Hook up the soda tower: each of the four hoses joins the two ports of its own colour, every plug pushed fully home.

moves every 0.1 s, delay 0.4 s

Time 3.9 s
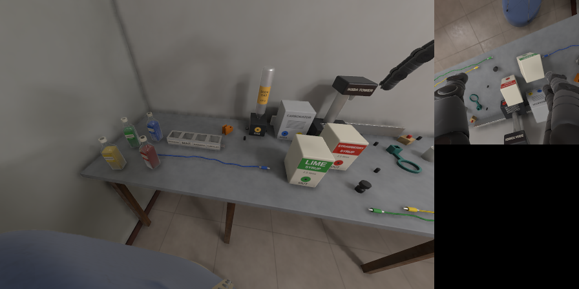C540 R623525330499600500419500558152t500408677i515590678m485590678e626436216 E535540

hold
hold
hold
hold
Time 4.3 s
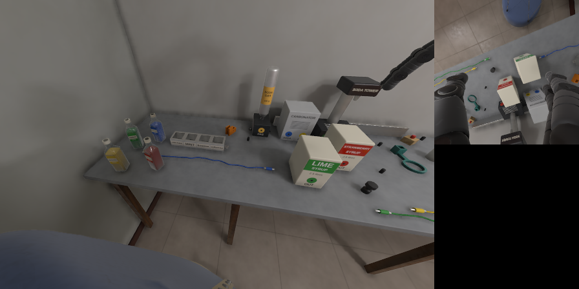C540 R623525330499600500419500558152t500408677i515590678m485590678e624436217 E535540

hold
hold
hold
hold
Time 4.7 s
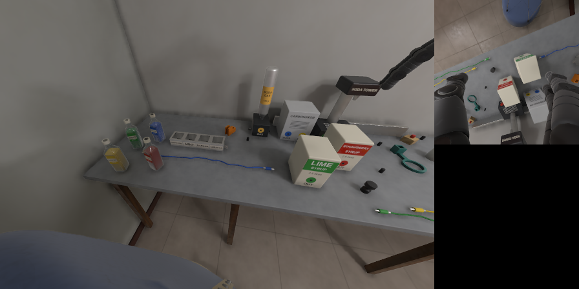C540 R622525330499600500419500558152t500408677i515590678m485590678e623436217 E535540

hold
hold
hold
hold
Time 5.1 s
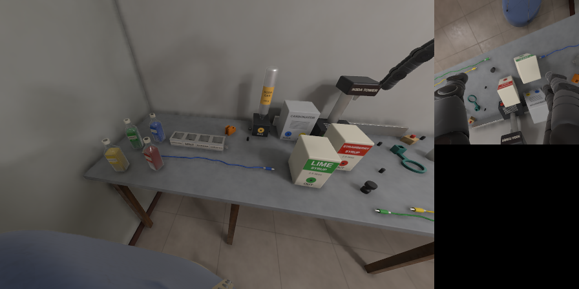C540 R622525330499600500419499558152t500408677i515590678m485590678e623436217 E535540

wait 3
R501500505t500503500i500497500m500497500
R504503511t500505500i500495500m500495500
R509508521500499500500
R514512529500496500500t500504500i500496500m500496500
R519517537500491499500t500502501i500499501m500499501e499508537
R521522542500485499500t500510503i500493502m500493502e497510541
R521526542501482499500t500501500i500499500m500499500e499513543
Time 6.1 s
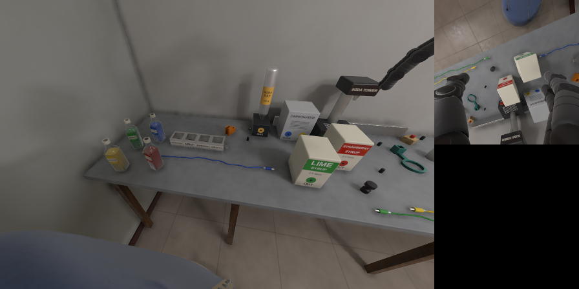C540 R624526332499600500419499558152t500411677i515587678m485587678e624436220 E535540

R521530541501481499500t500508502i500493501m500493501e508522542
R521533538501482499500t500496498i500502498m500502498e515528541
R520537536501484499500t500503500i500498500m500498500
R518540534501489499500t500495498i500504499m500504499e517532537
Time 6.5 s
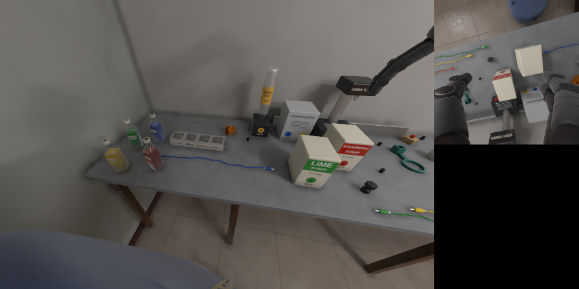C540 R633535349499600499410500544141t500418679i515582680m485582680e623439235 E535540

R515543532501494499500e521538536
R515546530
R514547527i500501499
R512548523e521542527
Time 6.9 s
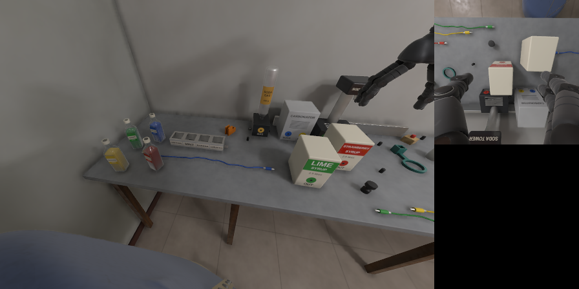C540 R642550365499600499402500521138t500419678i515580679m485580679e625449252 E535540

R509548518e523542523
R505541511e518532515
R501529504e511520508
R498514500
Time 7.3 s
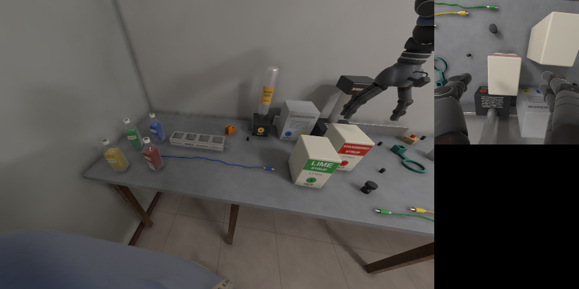C540 R649569378500600499402500518144t500416677i515582678m485583679e632463266 E535540

hold
hold
R499499500
hold
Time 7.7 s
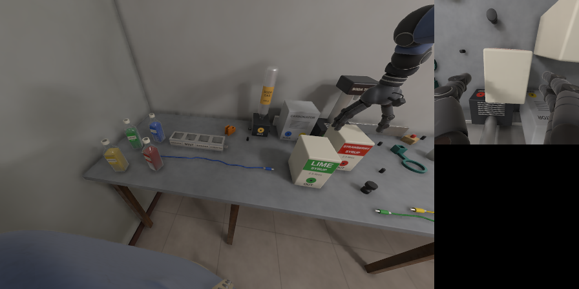C540 R651586382500600499402500518145t500415677i515583678m485583679e638475272 E535540

hold
R498498500
R497497499
hold
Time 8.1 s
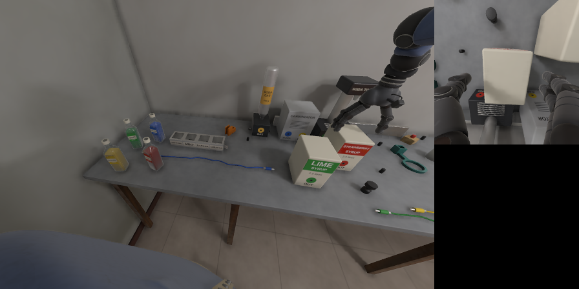C540 R651586382500600500402500518145t500415677i515583678m485583679e639476272 E535540

hold
hold
R500507502t500505500i500495500m500497499
R501517503t500506500
R501529503i500495500m500496500
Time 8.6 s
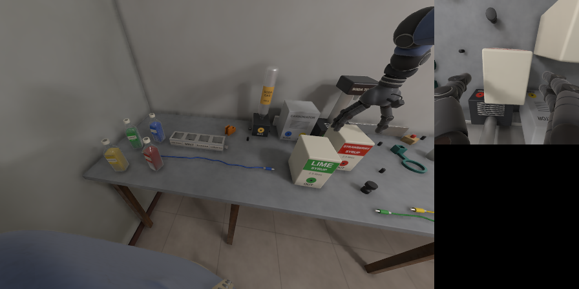C540 R651586382500600500402500518145t500415677i515583678m485583679e639476272 E535540

R501536502t500503500m500496500e518533508
R500536501t500500501i500498501m500497501e519534507
R500532499t500507502i500492502m500492502e513526506
R498523499t500499500i500498500m500499500
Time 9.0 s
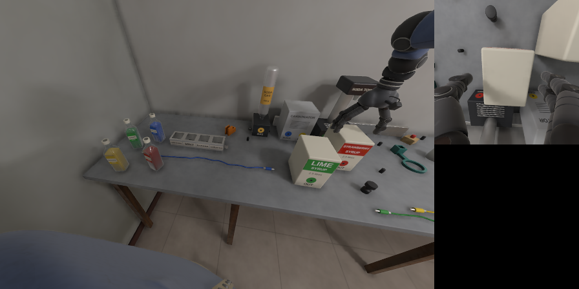C540 R652589383500600500402500518137t500419677i515579678m485580678e640478273 E535540

R497515499t500506501i500495501m500495501
R498506500t500496499i500504499m500503499
Rt500498499
Ri500505499m500503499
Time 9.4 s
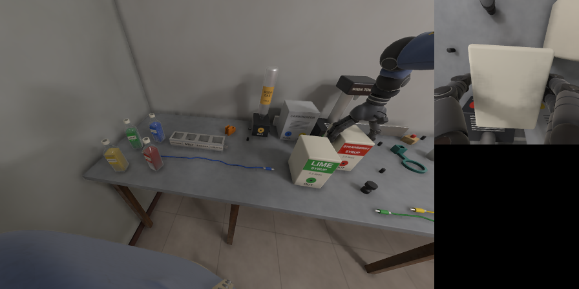C540 R652604383500600500402500518130t500422678i515575679m485576679e646489275 E535540

Ri500503499m500502499
Rt500505499
Rt500513500i500499500
Ri500499500
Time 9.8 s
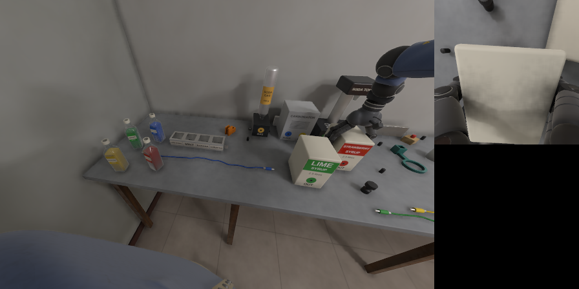C540 R652608383500600500402500518128t500424678i515574679m485574679e647491276 E535540

Rt500508500
hold
Rt500496500i500495501m500495501
Rt500507502i500486503m500486503
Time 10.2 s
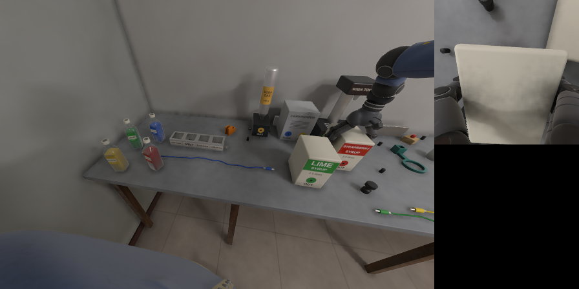C540 R652609383500600500402500518124t500430677i515577678m485577678e647491276 E535540

Rt500517502i500480503m500479503
Rt500513501i500487502m500487502
Rt500516500i500489500m500490500
Rm500490500
Rt500517499i500489500m500489500
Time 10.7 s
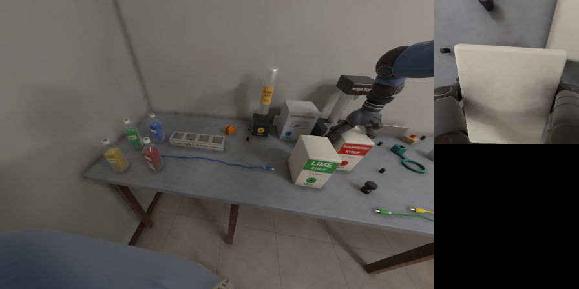C540 R652609383500600500402500518113t500434678i515570679m485570679e647491276 E535540

Rt500518500i500487501m500488501
hold
Rt500519500i500486501m500486501
hold
Rt500521500i500484501m500485501
R499498499
R498494498t500523499i500483501m500483501
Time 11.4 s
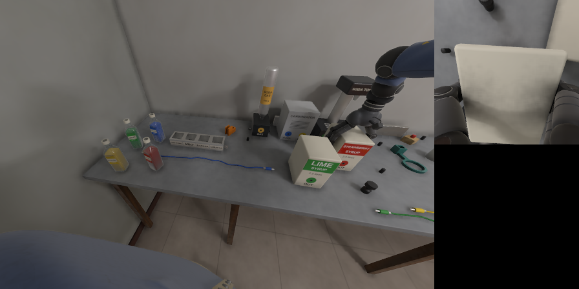C540 R652609383500600500402501518110t500435678i515568679m485568679e647491276 E535540

R497490495
R494486487
R491484477500499500500t500524499i500482501m500483501
R487486469500498500500
R485492466500498500500
R486499468500498500500e511496479
R488503474
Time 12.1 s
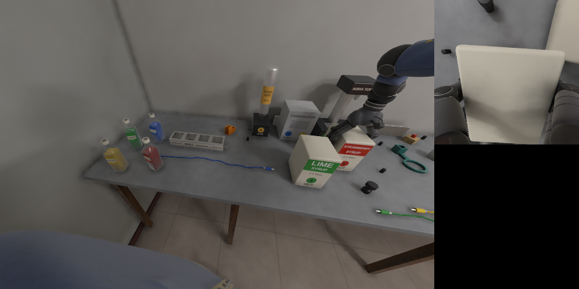C540 R651607381500600500402500518109t500435678i515567679m485567679e648490273 E535540

R491507483499498499500t500526499m500487501
R494510490
R496510494t500525500i500481501m500484501
hold
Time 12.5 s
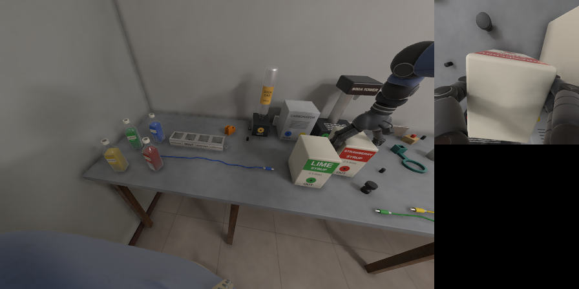C540 R647605369500600501401499517110t500434677i515568679m485565679e653487262 E535540

hold
Rt500518501i500485501m500488501
Rt500506501i500495501m500496501
Rt500499500i500501500m500501500
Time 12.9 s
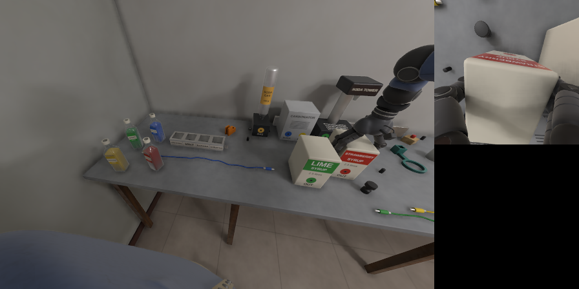C540 R646607366500600501401500516110t500434677i515568679m485565679e655487260 E535540

Rt500498500i500503500m500502500
Rt500498500i500504500m500504500
Rt500497500i500504500m500505500
Rt500493500i500506500m500506500
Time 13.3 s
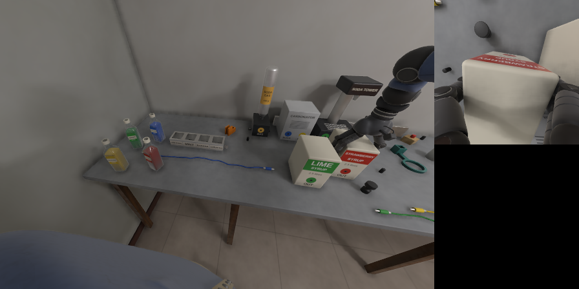C540 R646608366500600501401500516111t500433677i515568679m485565679e655487260 E535540

Rt500492499i500506499m500505499
Ri500506499
Rt500496499
Rt500498500
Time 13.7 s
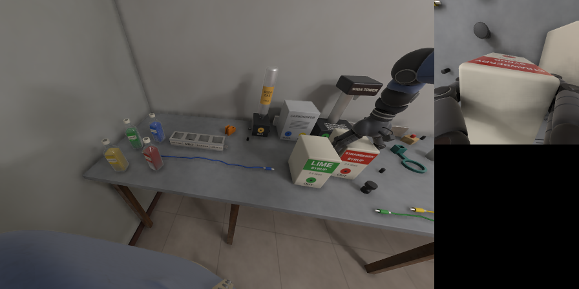C540 R645609365500600500401500515120t500429677i515573679m485570679e655487260 E535540

Rt500499500i500499500
Rt500501500i500498500
R498498500t500503501
R498496500t500507501i500496501m500497500
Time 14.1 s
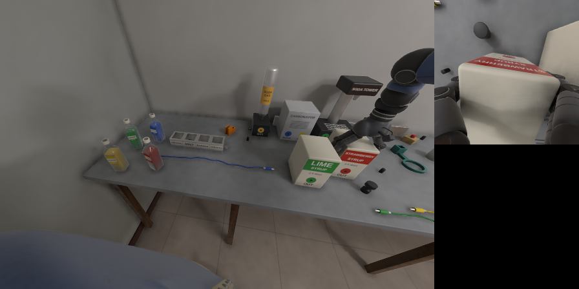C540 R645609365500600500401500515133t500421676i515579678m485574678e655487260 E535540

R498491500t500507501
R499483500t500506501i500497501m500497500
R499470499t500504501i500497501m500497501
R498460499t500496500i500499500m500503500e490481496
R498461499i500500499
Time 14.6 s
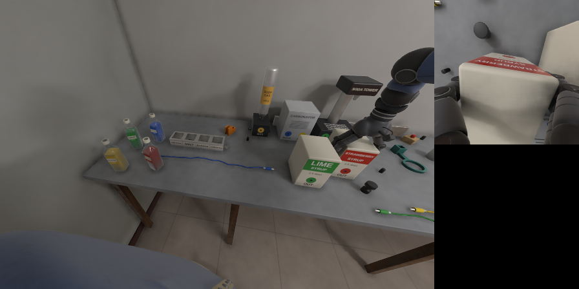C540 R645608365500600500401500515127t500425677i515577678m485572678e655487260 E535540

R498471500t500496499
R499485500
hold
R499498500
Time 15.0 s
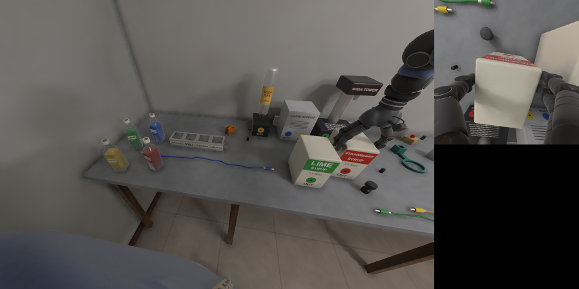C540 R645595365500600501401500515123t500427678i515574679m485572679e653482258 E535540

hold
hold
hold
hold
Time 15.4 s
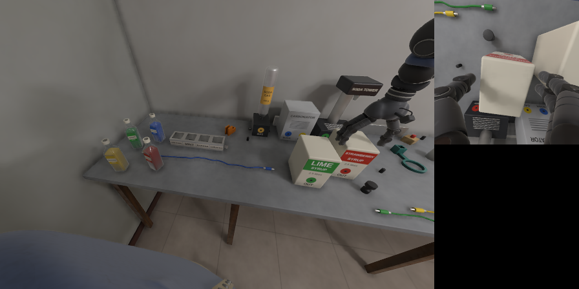C540 R645590365500600500401500515127t500425677i515574678m485574678e651478257 E535540

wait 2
R501502505500502500500
R503508511500505500500
R504519513500507500500
R504528512500507500500
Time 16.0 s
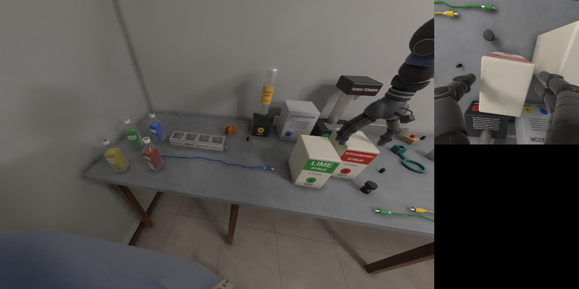C540 R645590365500600500401500515127t500425677i515575678m485574678e651478257 E535540

R502531507500505500500
R501529503e506518509
R499522500e504513506
R498514499
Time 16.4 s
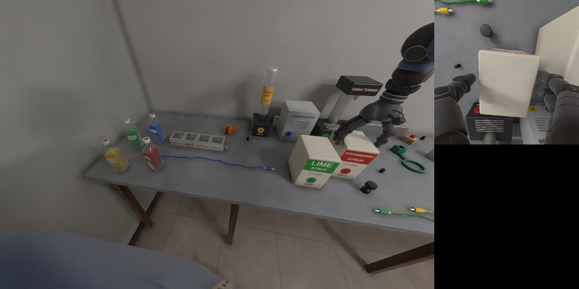C540 R647594369500600500402500521127t500425677i515575678m485574678e651481261 E535540

R498506499
R499501500
hold
hold
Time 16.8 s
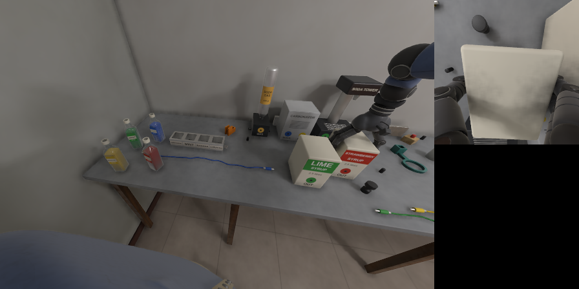C540 R648607371500600500403500525127t500425677i515575678m485574678e653488265 E535540

Rt500506500i500499500
Rt500514500
Rt500507501i500495501m500496501
Rt500502501i500495501
Rm500495501
hold
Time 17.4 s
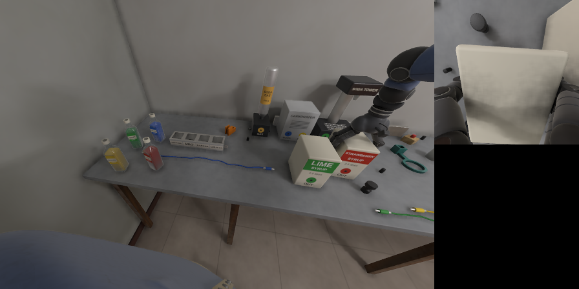C540 R648608371500600500403500525124t500428677i515575678m485575678e654489265 E535540

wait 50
R499496499
R499492499
R498487497500498500500t500502499i500497500m500497500
R497485494500496500500t500502500
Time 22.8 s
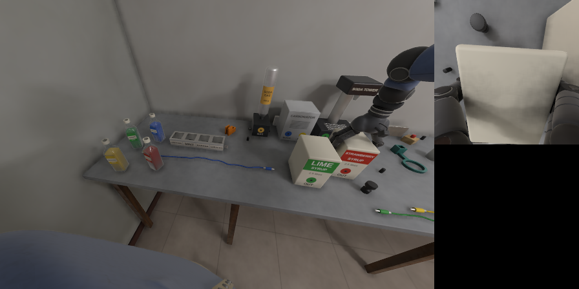C540 R648608371500600500403500525116t500432678i515571678m485571679e654489265 E535540

R495489488500495500500t500503500i500496500m500497500
R494497485500495500500t500504500i500495500m500496500
R495505487500495500500t500506500i500494501m500495500
R496510492500496500500t500507500i500493501m500495500
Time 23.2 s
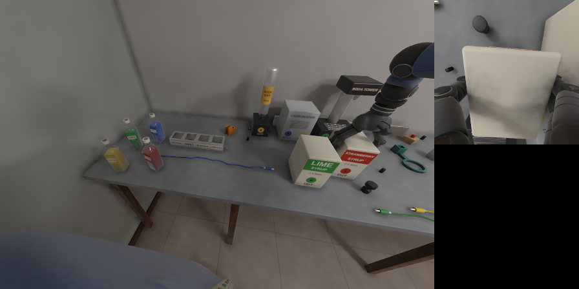C540 R648606370500600500403500524115t500433678i515570678m485570679e653488264 E535540

R497511496t500508500i500491501m500495500
R498509499t500510501i500490501m500494501e500505505
R498506500t500511501i500489501m500494501
Rt500512501i500488501m500493501
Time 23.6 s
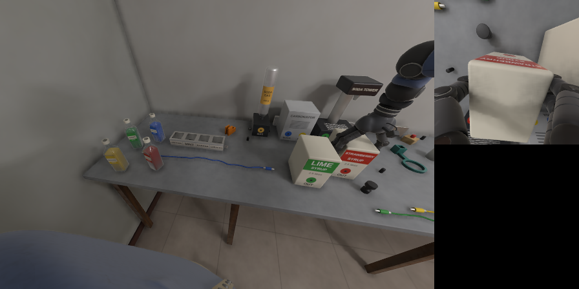C540 R646605365500600501401500516112t500434677i515570678m485567678e655486260 E535540

Rt500513500i500488501m500492500
Rt500514500
Rt500511501i500490501m500494501
Rt500503501i500497501m500498501
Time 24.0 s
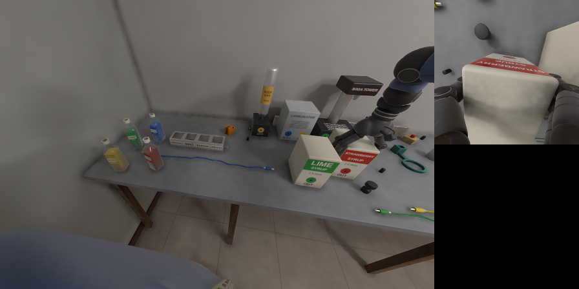C540 R646608365500600500401500516111t500434677i515569678m485566679e656487260 E535540

Rt500499500i500501500m500501500
R499501500t500498500i500502500m500502500
Rt500497500i500503500m500504500
Rt500496500i500504500m500505500
Rt500495500i500504500
Rt500496500
Rt500497500
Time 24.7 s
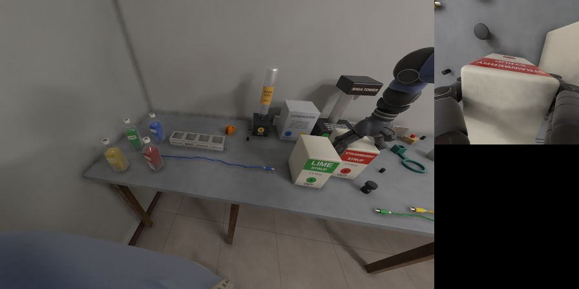C540 R646608365500600500401500516114t500432677i515570678m485567678e656487260 E535540

Rm500501500
hold
Ri500500501
hold
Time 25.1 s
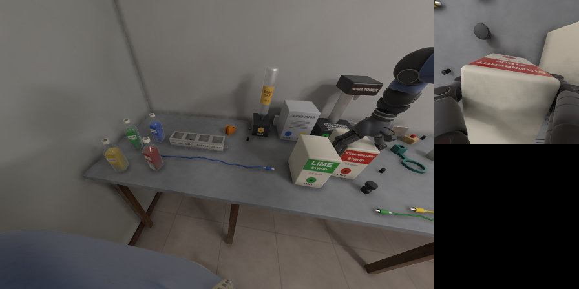C540 R646608365500600500401500515124t500427677i515575678m485572678e656487260 E535540

Ri500499501
R498497500
R499491500i500498501
R499482499i500498500
R498469499i500498500
R498459500
R498461500e489482499
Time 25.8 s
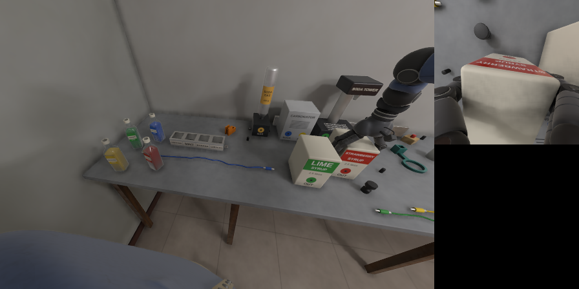C540 R646608365500600500401500515126t500426677i515576678m485573678e656487260 E535540

R498472500
R499485500
hold
hold
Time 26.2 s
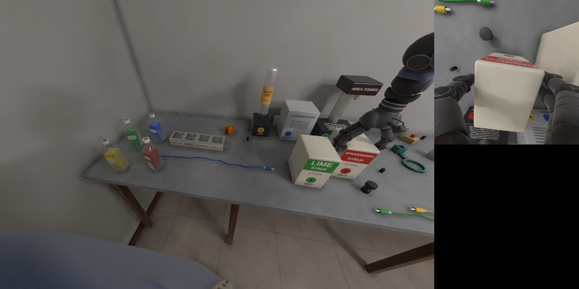C540 R646597365500600501401500516125t500426677i515574679m485573678e653482257 E535540

hold
R500502506500502500500
R502508512500505500500
R503520514500507499500
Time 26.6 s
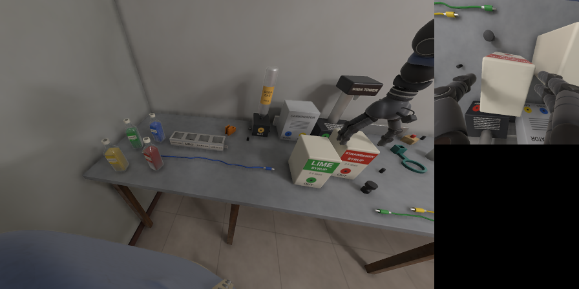C540 R646590365500600500401500515125t500426677i515574679m485573678e651478256 E535540

R503529512500507499500
R501532508
R500529503e506518510
R499522500e505513506
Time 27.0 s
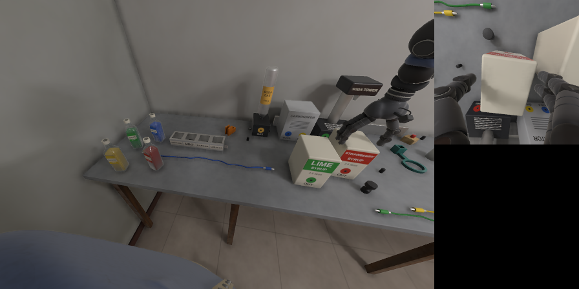C540 R647591367500600500402499519125t500426677i515574679m485573678e651479259 E535540

R498514500
R498506500
hold
R499500499
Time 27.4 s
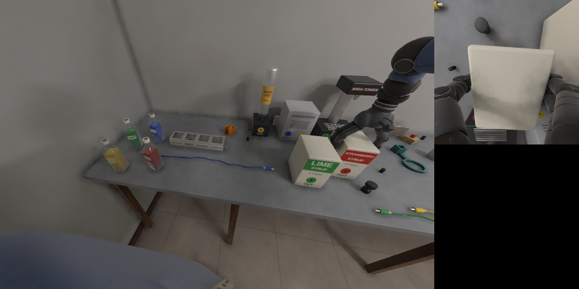C540 R648604371500600500403500525125t500426677i515574679m485573678e653487264 E535540

Ri500499500
Rt500503500i500501500m500501500
Rt500511500
Rt500511500
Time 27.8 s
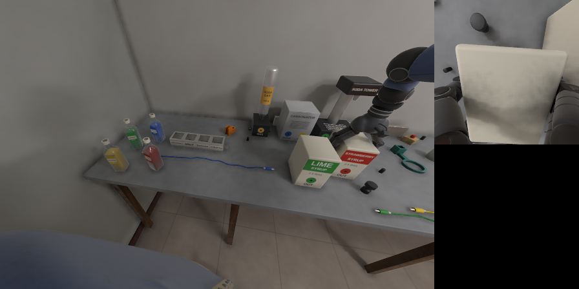C540 R648609371500600500403500525125t500426677i515574678m485573678e654489265 E535540

Rt500502501i500495501m500496501
Rm500495501
hold
hold
hold
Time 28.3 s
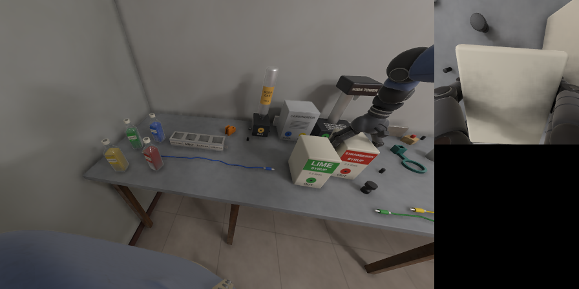C540 R648609371500600500403500525118t500434677i515575678m485574678e654489265 E535540

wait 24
R499495499
R499490499
R499487500t500501500i500497500m500497500
R499487500t500502500
R499491500t500503500i500497500m500497500
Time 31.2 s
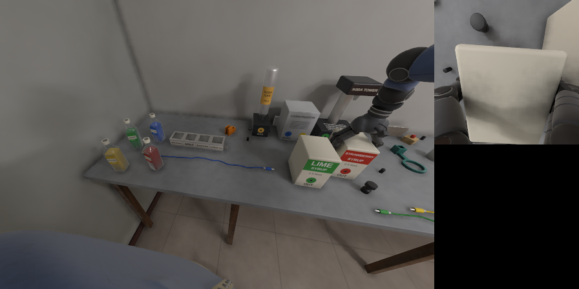C540 R648608371500600500403500525118t500431678i515572679m485571679e654489265 E535540

R499495500t500504500i500496500m500495500
Rt500505500i500495500m500494500
Rt500506500i500494500m500493500
Rt500507500i500493500m500492500
